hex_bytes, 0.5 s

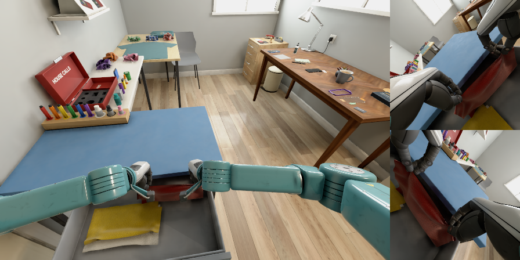R 5 536 310, 1 100 0, -32 0 95, 0, tips 17 42 122, 22 56 125, 5 55 124. L -167 513 285, 0 100 0, -4 0 -100, 0, tips 17 -44 122, 22 -56 125, 4 -53 123. Base. Head -8 42. Camera 1392, 0 67 74, 100 0 0

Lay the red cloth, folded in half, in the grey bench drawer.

8177A08A4800800800FFF80080080080080080080080080081086091E800800800FFF800800800800800800800800800800800800800800
